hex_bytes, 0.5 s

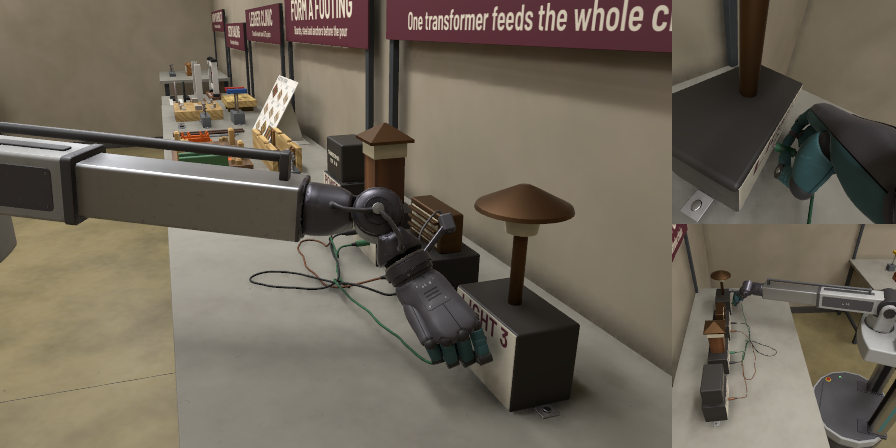R 171 426 664, 34 93 12, 34 0 -94, 0, tips 15 38 104, 20 57 102, 7 32 70, -8 29 64, -17 31 56. Base. Camera 1309, -1 33 95, 100 2 0

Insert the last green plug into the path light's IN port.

8197FA812800800800FF68008008008008008008008008008008008008008008007FD7FE7FE
